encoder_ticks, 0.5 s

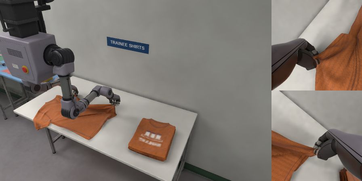R joints -12 5 106 3 -56 2, 412 -294 918, 0 0 -100, 100 0 0, 0, tips 14 45 121, 21 58 125, 5 59 125, -11 53 122, -30 54 109. L joints 2 -2 76 19 -46 -36, 465 202 815, 0 0 -100, -90 45 0, 0, tips 16 -44 121, 22 -59 124, 5 -58 124, -11 -54 122, -30 -55 109. Torso joints 643. Base. Camera -691 -1053 1900, 76 38 -53, 46 -89 2
1907,2101,3252,2087,1407,2067,0,14,45,121,21,58,125,5,59,125,-11,53,122,-30,54,109,2076,2021,2914,2263,1520,1636,0,16,-44,121,22,-59,124,5,-58,124,-11,-54,122,-30,-55,109,643,0,0,2048

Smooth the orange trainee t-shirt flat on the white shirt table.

1923,2103,3237,2090,1406,2067,0,19,67,111,20,43,119,5,50,122,-12,54,122,-30,54,109,2066,2020,3016,2235,1431,1674,0,19,-66,110,21,-44,119,5,-50,121,-11,-53,122,-30,-55,109,643,0,0,2048
